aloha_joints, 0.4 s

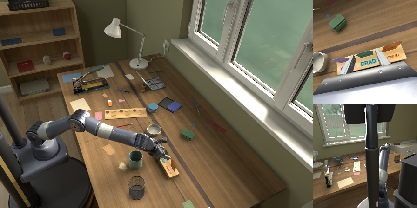R joints 55 61 30 30 61 129, 570 -554 823, 64 -14 -76, -21 -98 0, 62. Torso joints 266. Base. Camera -30 -1145 1929, 49 57 -66, 79 -62 5
[0.958, 1.059, 0.519, 0.529, 1.062, 2.251, 0.56, 0.266, 0.000, 0.000, 0.000]

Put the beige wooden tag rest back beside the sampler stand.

[0.963, 1.042, 0.527, 0.529, 1.072, 2.251, 0.56, 0.266, 0.000, 0.000, 0.000]
